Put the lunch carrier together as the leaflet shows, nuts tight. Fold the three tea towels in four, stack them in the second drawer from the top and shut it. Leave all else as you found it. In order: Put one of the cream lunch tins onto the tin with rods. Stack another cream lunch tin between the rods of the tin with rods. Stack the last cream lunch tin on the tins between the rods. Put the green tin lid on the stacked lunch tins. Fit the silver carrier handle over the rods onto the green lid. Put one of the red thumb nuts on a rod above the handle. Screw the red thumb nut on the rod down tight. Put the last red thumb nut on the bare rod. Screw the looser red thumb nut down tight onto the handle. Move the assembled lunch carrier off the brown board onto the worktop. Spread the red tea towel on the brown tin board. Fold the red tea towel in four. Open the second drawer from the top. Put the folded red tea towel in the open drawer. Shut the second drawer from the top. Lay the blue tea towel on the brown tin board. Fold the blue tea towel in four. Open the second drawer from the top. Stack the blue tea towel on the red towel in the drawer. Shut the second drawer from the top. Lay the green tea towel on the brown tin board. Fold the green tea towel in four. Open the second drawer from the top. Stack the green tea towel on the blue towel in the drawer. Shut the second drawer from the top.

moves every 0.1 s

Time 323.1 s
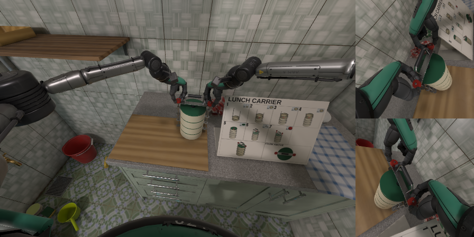C545 R535589370500600501457500590017t515530624i524564625m506561625r490540560l479540554e595514284 L495588377500600500423500436018t514470624i523438626m506436625r489457556l478458551e412538309 E508545

R500500499500521500500
R500500500500522500500t503513496r500501497l500500498e493494503
R500500500500522500500
R500500500500522500500
R500500500500522500500t503514496i498493498m499494498r499501499l500501499
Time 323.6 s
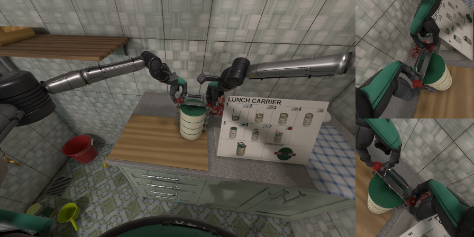C545 R535589370500600501495499600017t514530624i524564625m507560625r491541557l479540552e590510286 L495588377500600500423500436018t514470624i523438626m506436625r489457556l478458551e412538309 E508545

R499500500500522500500t503515496i498492498
R500500500500522499500t504516495m499494497r499501499
R500500501500522499500r500502499l500501500
R500501501500519500500m500495498
R500501500500515500500
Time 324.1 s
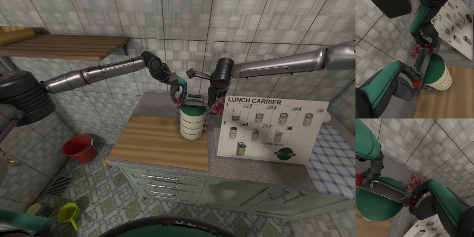C545 R536589370501600501534499594016t515530624i524564625m505559624r490543556l478541551e583509290 L496588377500600500423500436018t514470624i524438626m506436625r489457556l478458551e412538309 E508545

R500500500500510500500
Rt503515495m500496498
hold
Rt503514496
hold
Rt502507498i499496499m500498499
Rt500501500i500499500m500500501
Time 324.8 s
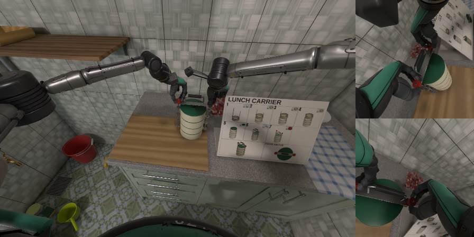C545 R536589370501600501542499591017t515530624i524564625m506560624r490543556l478542551e581509291 L496588377500600500423500436018t515470624i523438626m506436625r489457556l478458551e412538309 E508545

Rt500499500i500501500m500501500
Rt500499500i500502500m500502500
Rt500498500i500502500m500503500
Rt500498500i500503500m500503500
Rt500496500i500503500m500504500
Rt500498500m500505500r500499502l500499501
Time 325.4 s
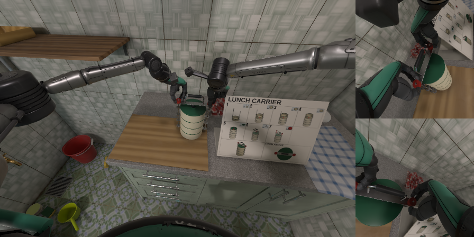C545 R536589370501600501542499591024t514526624i524568626m506564625r490543556l478542551e581509291 L496588377500600500423500436018t515470624i523438626m506436625r489457556l478458551e412538309 E508545

Rm500505500r500497503l500499504
Rt501499501r500499505l500499503
R499500500500497500500r500499503l501499505
R499500500500490500500r500501505l500500503
R500500499499481500500r500499505l500500503
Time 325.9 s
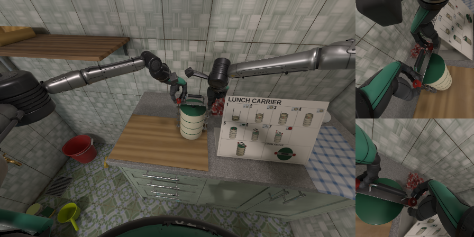C545 R535589370501600501536499593029t515524625i524569626m506569625r490541561l478540556e582509290 L496588377500600500423500436018t515470624i524438626m506436625r489457556l478458551e412538309 E508545

R501499499499473500500r500499505l500500502
R501499500500469500500
R500499500500468501500
R500499500500468501500l501500501
R500499500500467500500
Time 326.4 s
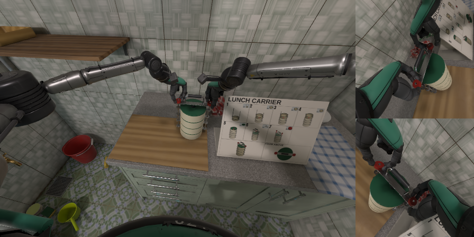C545 R535589370500600500482500598030t515524625i524569626m506569625r490540566l478540558e592512285 L495588377500600500423500436018t515470624i523438626m506436625r489457556l478458551e412538309 E508545

R500500500501471500500l500499501
R500499501501477500500l500499501
R500499500500485500500
hold
hold
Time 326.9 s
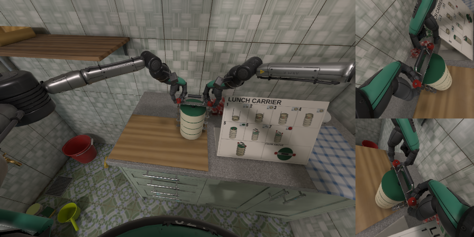C545 R535589370501600501449500586030t515524625i524569626m506569625r490540566l479539560e596518284 L495588377500600500423500436018t515470624i523438626m506436625r489457556l478458551e412538309 E508545

hold
hold
Rt500507500i500499500m501496501
hold
Rm500496501
Rt500502499i500498499m500499499
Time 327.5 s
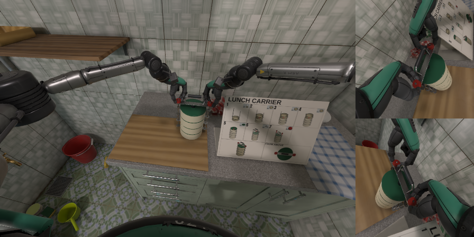C545 R535589370501600501449500586023t515529625i524569626m506565626r490540566l479539560e596518284 L495588377500600500423500436018t514470624i523438626m506436625r489457556l478458551e412538309 E508545

Rt500507498i500495499m500498499r500500499l500500499
Rt501514495i499491498m500494497r500500497l501500497
Rt502522492i499488497m499491496
Rt502521493r500500497
Ri499487497m500494498r500500497l501501497
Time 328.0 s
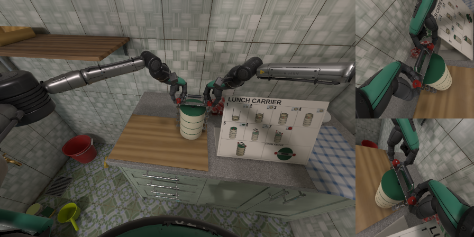C545 R536589370501600501449500586017t516532624i524569626m506561623r490540563l479539557e596518284 L495588377500600500423500436018t514470624i523438626m506437625r489457556l478458551e412538309 E508545

Rr500500497
R498499499500501500500m500496499r500500497
R498500499500506500500t501519493i499487496r500500497l500500498e496492501 Lt501489497
R498500499500512500500
R498500499500517500500r500501497l500500498
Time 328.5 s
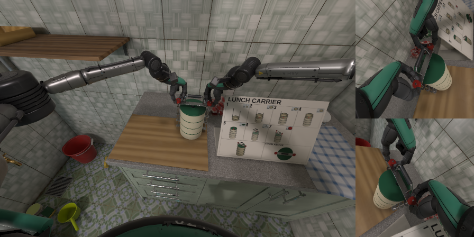C545 R536589370501600501460499592016t514533624i524566625m506561624r491540559l479540553e595515284 L495588377500600500423500436018t514470624i523438626m506437625r489457556l478458551e412538309 E508545

R498499500500520500500
R499499500500522500500
R499499500500522500500t505518494i498491498m500494498r499501499l500501499
R499500500500522500500
R500500500500523500500
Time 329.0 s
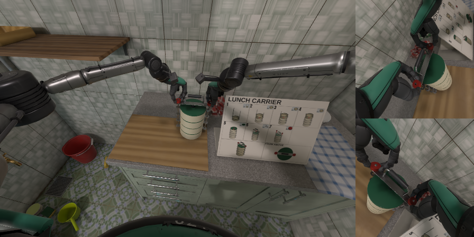C545 R535589370500600501499499600015t512533623i524565625m506562624r490541557l479541552e590510286 L495588377500600500423500436018t515470624i523438626m506437625r489457556l478458551e412538309 E508545

R500500500500523500500t507518494r500501499l500501499
R500500500500522500500t507517495e483493507
R500500500500522500500t508516495i499492497m500495498r500502499
R500500500500520500500t508515495i499493498
R500500500500516500500
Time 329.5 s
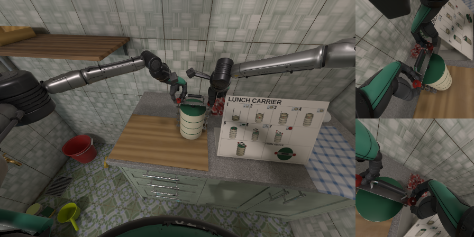C545 R535589370500600501536499593015t510533623i524564625m506563625r490543556l478542551e583508289 L496588377500600500423500436018t515470624i523438626m506437625r489457556l478458551e412538309 E508545

R500500501500510500500t510514495i498494498
R500500500500505500500t511514496
Rt512514496
Rt512516495i498493498m499493497
Rt512517495m499492497
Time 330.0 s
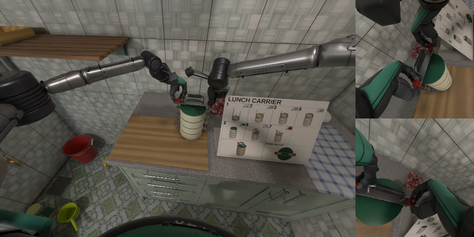C545 R536589370500600501542499591014t511533623i524565625m506561624r490543556l478542551e581508290 L495588377500600500423500436018t515470624i523438626m506437625r489457556l478458551e412538309 E508545

Rt506509498i499496499m500496498
Rt499499500i500499500m501503501
Rt499498500i500500499m501505502
Rt500498500i500501500m500505501
Rt501498500i500502500m500505501
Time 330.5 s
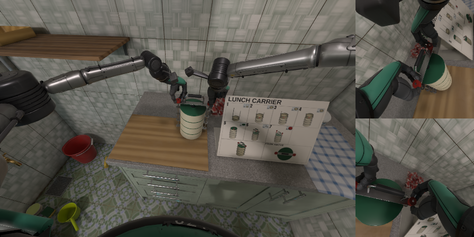C545 R535589370500600501542499591019t510531623i524566625m506564624r490543556l478542551e581508290 L496588377500600500423500436018t515470624i523438626m506437625r489457556l478458551e412538309 E508545

R500500500t501497500i500503500m500504500
Rt501496500i500503500m500504500
Rt500497500i500501500m500502500
Rt502497500i500499500r500499502l500499501
Rt503497500i500499500m500501500r500498506l501498506
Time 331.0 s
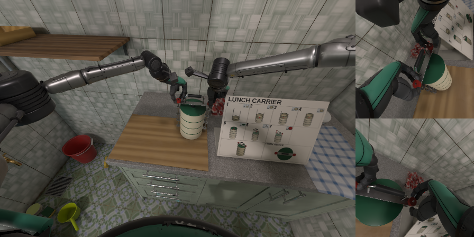C545 R535589370500600501542499591026t511527623i524568625m506568625r490542557l478541551e580508290 L496588377500600500423500436018t515470624i523438626m506437625r489457556l478458551e412538309 E508545

R500499500500496500500t503498501i500500501r500499504l500499504
R500499500500490499500t503498501r500497504l500499503
R500499499500482499500m500501501r500498504l501498503
R501500499499474500500l501498503
R501500500499469501500
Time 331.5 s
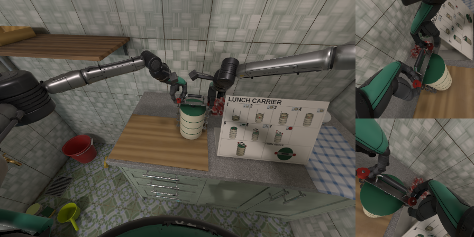C545 R536589370501600500512500599030t515524624i524569626m506570626r490539564l479538558e585508288 L496588377500600500423500436018t515470624i523438626m506437625r489457556l478458551e412538309 E508545

R500500500500467501500r500500502l500500501
R500499499501467500500l500501501
R500498500500467500500r500501501
R500499500500471500500r500501501l500501501
R501499500501477500500
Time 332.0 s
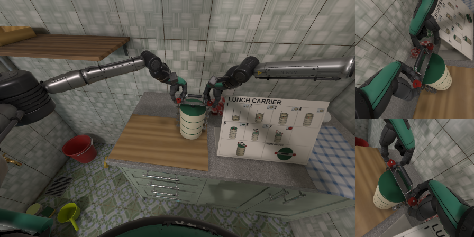C545 R535589370501600501457500590030t515524624i524569626m506570626r490540566l479539559e594514284 L495588377500600500423500436018t515470624i523438626m506437625r489457556l478458551e412538309 E508545

R501500500500485500500
Ri500500499
hold
hold
Ri499500500
hold
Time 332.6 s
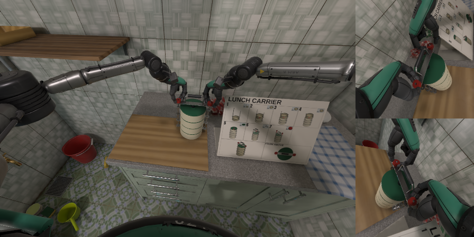C545 R535589370501600500449500586030t515524624i524570625m506570626r490540566l478539559e596517284 L496588377500600500423500436018t515470624i523438626m506437625r489457556l478458551e412538309 E508545

R499500499
R498499499t500505500i500496500m500494500
hold
Rt500505500i501500500m500494500
R500500499t500502500m500496500
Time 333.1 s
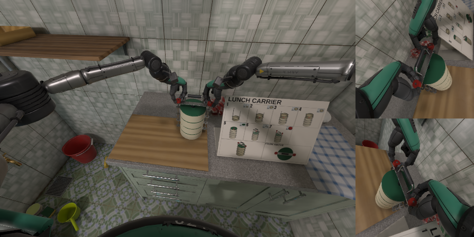C545 R535589370501600500449500586023t515528625i524569626m506564626r490540566l478539559e595517284 L496588377500600500423500436018t515470624i523438626m506437625r489457556l478458551e412538309 E508545

Rt500505499i500497499m500498499
Rt501512496i499492498m500495497r500500497l501500498
Rt501515496i499490498m500494497
Rr500500497l501500497
Rt502516495i499489497m499493497r500500497
Rt502518494i499488497r500500497l501500498
R499499499500502500500t502519494i499487497m499492497r500500497l500500498
R499499499500506500500t502519494r500500497l500500498
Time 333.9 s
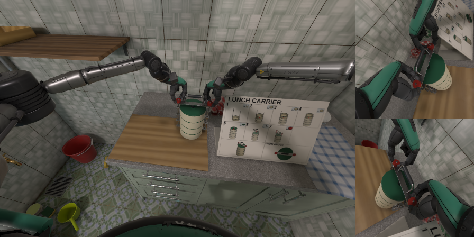C545 R535589370501600501450500587019t515531624i523568626m506561624r490540561l479539555e596517284 L495588377500600500423500436018t515470624i523438626m506437625r489457556l478458551e412538309 E508545

R499500500500512500500l500500498 Lt501488497m500504499
R499500500500518500500r500501497l500501498e490483502
R498500499500521500500
R498500500500521500500i499492497l500501498e492493503
R499500500500522500500e495502504
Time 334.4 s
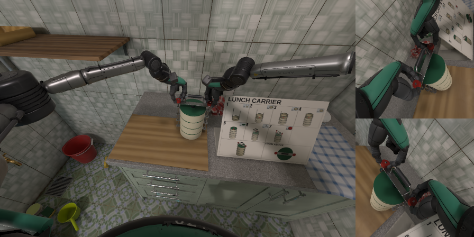C545 R535589370500600501479500598016t511531624i524564625m506560624r490541557l479540552e592511285 L495588377500600500423500436018t515470624i523438626m506436625r489457556l478458551e412538309 E508545

R499500500500523500500t507516495i499494498m500494498r499501499l500501499
R500500500500523500500t509516495 Lt501490497
R500500501500522500500t510516495 Lm500504499
R500500501500522500500i498493498r500502499
R499500501500523500500
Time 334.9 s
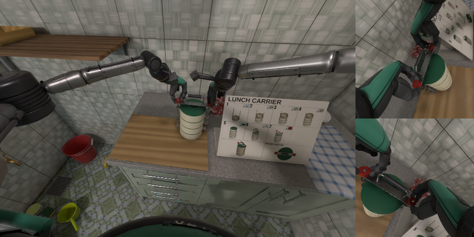C545 R535589370500600500519500598015t510532623i524564625m506560625r490542556l478541551e587510288 L495588377500600500423500436018t514471624i523439626m506437625r489457556l478458551e412538309 E508545

R498500501500520500500t511515495
R498500501500516499500 Lt502488497
R498500500500510499500
R498500500500505500500t513514496i498494498m500492496
hold
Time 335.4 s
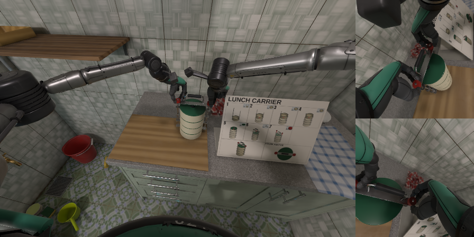C545 R535589370501600500542499591013t510533623i524564625m506558624r490543556l478541551e582510291 L495588377500600500423500436018t515471624i523439626m506437625r489457556l478458551e412538309 E508545

Rt513514496i498492497m500497498
hold
Rt507507499i499496499m500499500
R498499501t499500500i500500501m500500501
Rt500499500i500501500m500501500
Rt500498500i500501500m500502500
Rt501498500i500502500
Rt501497500i500503500m500503500
Rt501497500i500504500m500505500
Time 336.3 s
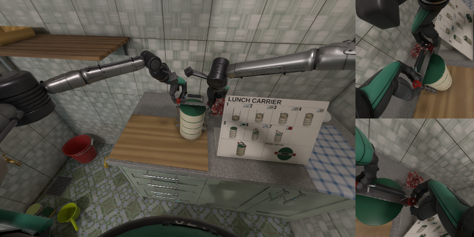C545 R535589370501600500542500591019t510529623i524568625m505560624r490543556l478541551e581510291 L495588377500600500423500436018t515471624i523439626m506437625r489457556l478458551e412538309 E508545

Ri500501500
Ri500499500m501504500
Rm501501500
R501499500500497500500m500499500
R501499500500490500500
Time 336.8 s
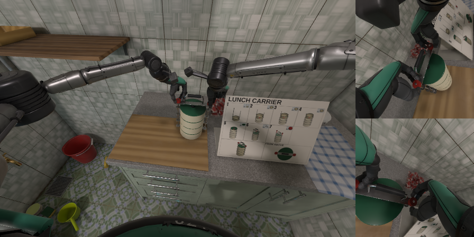C545 R535589370501600500539500592023t511528623i524568625m506564624r490543556l478541551e582510291 L496588377500600500423500436018t515471624i523439626m506437625r489457556l478458551e412538309 E508545

R500499500501482500500
R500499499501475500500m500502500r500499501l500499501 Lt501489497m500503498
R500498499500470501500
R499498500500468501500
R498498500500468501500m501502501 Lt501487497m500504499
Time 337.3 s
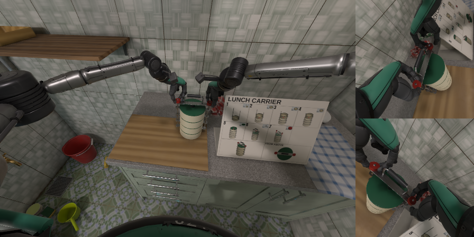C545 R535589370500600501489499599024t511528623i524568625m506565624r490542557l478540552e591512286 L495588377500600500423500436018t515471624i523439626m506437625r489457556l478458551e411538309 E508545

R498498500500468500500m501502501 Lt501485496i499506498
R500498500501472500500
R501499500501478500500 Lt501486496
R501500499500486500500t501499500m500501500r500500502l501500502 Lt501487496
R501500500500494500500t502498501i500501500r500499504l501499503e500500500
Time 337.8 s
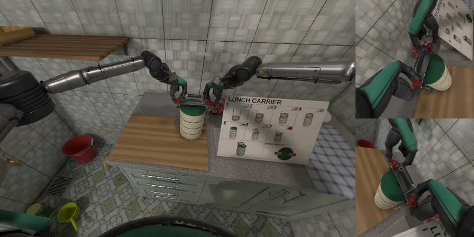C545 R535588370500600501452499588025t511527623i524568625m506567624r490542558l478540553e596517284 L495588377500600500423500436018t515471624i523439626m506437625r489457556l478458551e412538309 E508545

Lt501488497i499506498
Rt502498500m500501500r500499504l500499503
Rt502499500r500499504l500500504
Rm500501500r500499503
R500500499t501499501m500501501r500500502
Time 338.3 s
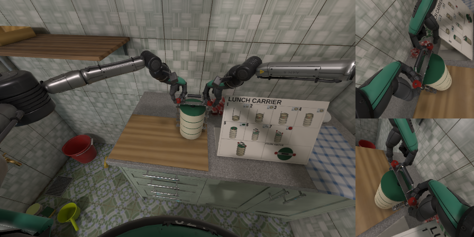C545 R535588370500600501452499588028t514525624i524569625m506568625r490540564l478539558e596516284 L495588377500600500423500436018t515471624i523439625m506437625r489457556l478458551e412538309 E508545

Rt501504501i500495501m500496501r500500502l501500502
Rt501509500i500491500m500491500r500500502
Rt501510498i499495499m500495499r500500501l501500500
R500500500t502521493i498490496m499491496r500500498l500500497
Rt504532485i497485493m499486492r500500497
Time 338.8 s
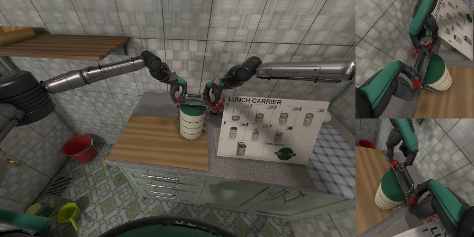C545 R535588370500600501452499588017t514531624i524564625m506564625r490540564l479539558e596516284 L495588377500600500423500436018t515471624i523439625m506437625r489457556l478458551e412538309 E508545

Rt505534484i497483493m499484492r500500497
Rt505534484i497481493m500483492r500500497l501500498
Rr500500497l501501498
Rl501501498
Rr500500497l500500498
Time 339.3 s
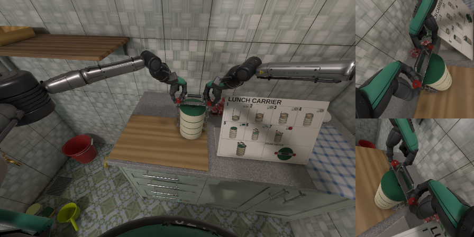C545 R535588370500600501452499588016t514532623i524564625m507563624r490540560l479540555e596516284 L495588377500600500423500436018t514471624i523439625m506437625r489457556l478458551e412538309 E508545

R499499499500502500500t505532485i497482494m498484493l500500498
R499499500500505500500
R500499500500509500500t505531486i497483494m498485493r500501498l500501498
R500499500500514500500t506530487i498484495m500486494
R500499500500517500500t507529488i498485495
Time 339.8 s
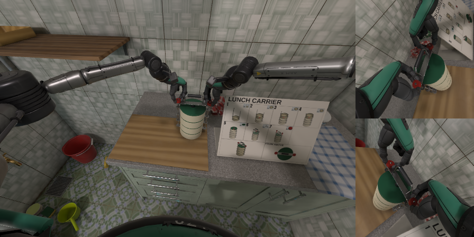C545 R535588370500600501467499594016t511532623i524563625m506564625r491541557l479541552e594514284 L496588377500600500423500436018t515470624i523439626m506437625r489457556l478458551e412538309 E508545

R501499500500518500500t508528488i498486495m500486494r499501499l500501499
R501499500500518500500t509526489i497488495
R501499500500518500500t510525490i497489496m498486494r499501499
R501499500500518499500t510524490m499487494r500501499
R502499500499519499500t511525490i498490496r500502499
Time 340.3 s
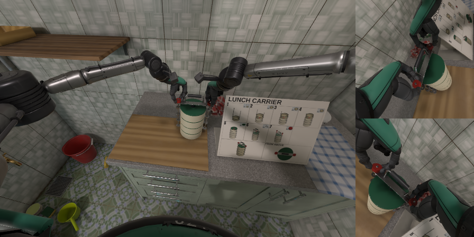C545 R535588370501600501498499600016t510532623i524562625m506565625r490542556l478542551e590510286 L496588377500600500423500436018t515470624i523438626m506436625r489457556l478458551e412538309 E508545

R502500500499519500500
R502500500500518500500t511526489i498489496m499485493
R502499500500516499500t509528489m499483493
R502499500500513499500t509529487i497489496m498482492
R503499500500509500500t510530487
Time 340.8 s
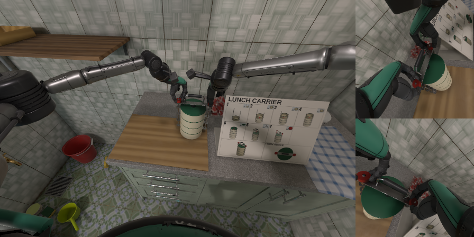C545 R534588370501600501525499597015t511532623i524559624m506566625r490543556l478542551e585509289 L496588377500600500423500437018t515469624i523438626m506436626r489457556l478458551e412538309 E508545

Ri497491497 Lt500490497m500506498
hold
Rt512528487m501484492
hold
Rt506514496i499495498m501491497
Rt499500500i500499500m499500500
Rt499499500i500501500m499501500
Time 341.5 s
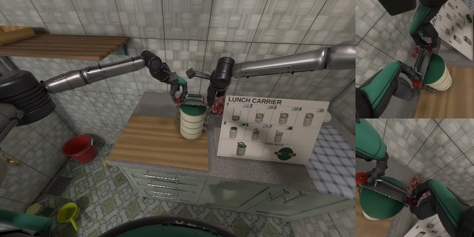C545 R535588370501600501527499596017t511531624i525561625m504565625r490543556l478542551e584509289 L496588377500600500423500436018t515470624i523438626m506436625r489457556l478458551e412538309 E508545

Rt500499500i499502500m499502500
Rt500499500i499502500m500502500
Rt500499500i499502500m500503500 Lt501489497
Rt501495500i499504500m501503500r500498504l500498502
Rt503494500i499505500r500499503l501497503
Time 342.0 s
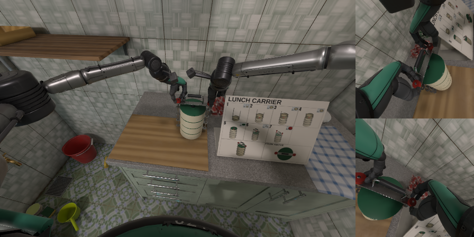C545 R535588370501600501527499596025t512527624i524567625m504569625r490542558l478541552e584509289 L495588377500600500423500436018t515470624i523438626m506436625r489457556l478458551e412538309 E508545

Ri500505500m502501500r500498507l501498505
R499500499t502498500i500502500r500500504
R499500499500497500500r500500504l500500503
R499500499500492500500t501501501r500500502
R500500500500485500500r500500502l500500502
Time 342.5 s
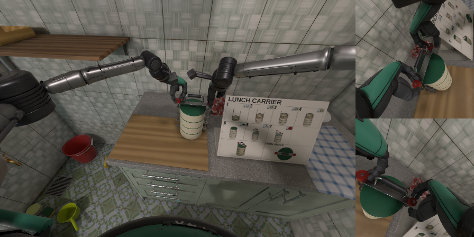C545 R535588370501600501519499598030t515524624i524570625m506569625r490541563l478539557e585509289 L496588377500600500423500436018t515470624i523438626m506436625r489457556l478458551e412538309 E508545

R501500500500479500500e513501493
R501500499500475500500r500500502l500500502
R500500499500474501500r500499501
R500500500500474501500r500499501
R501499500500474500500r500499501
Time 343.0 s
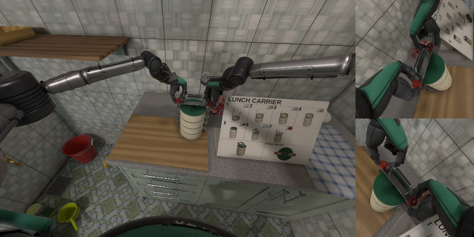C545 R535589370501600501473499596030t515524625i524570625m506569625r490541565l478539559e592512285 L495588377500600500423500436018t515470624i523438626m506436625r489457556l478458551e412538309 E508545

R500499500500477500500
R500500500500482501500
R500500500500488501500
hold
hold
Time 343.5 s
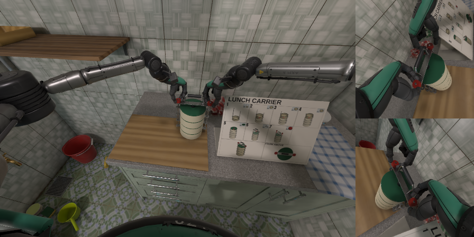C545 R535589370500600501452499588030t515524625i524570625m506569625r490540566l478539559e596517284 L495588377500600500423500436018t515470624i523438626m506436625r489457556l478458551e412538309 E508545

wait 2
R501500500t500504500i500498500m500497500
Rt500506500i500493500m500492500
Rt500506500i500490500m500495500
Rt500505500i500496500m500495500
Rt500501500i500499500m500499500
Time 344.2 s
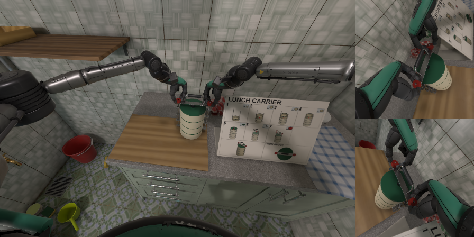C545 R535589371500600501452499588020t515529625i524564626m506564626r490540566l478539559e596517284 L496588377500600500423500436018t515470624i523438626m506436625r489457556l478458551e412538309 E508545

Rt501515495i499494498m500493497r500500499l501500499
Rt503528489i498487495m499487494r500500497l501500497
Rt502525490m499488494
Rt502522492i498488496m500489495r500500497
Rm500489496r500500497l501501498
Rt503522492l501501498
